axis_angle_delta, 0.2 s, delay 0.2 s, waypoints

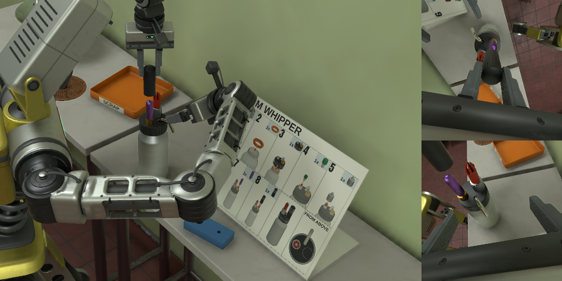R 428 38 240, -33 72 -61, 91 42 1, 110. L 341 89 338, 0 1 -100, -98 18 0, 28. Base. Camera -15 -1306 1262, 28 74 -62, 95 -31 5

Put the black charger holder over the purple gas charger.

right position: -3.3 0.0 -4.3; rotation: 0.52 0.17 -0.84 17.1
left position: 0.0 -0.8 0.0; rotation: -0.28 -0.04 0.96 1.9; gripper: 2.1
base: 0.1 0.0 -0.1
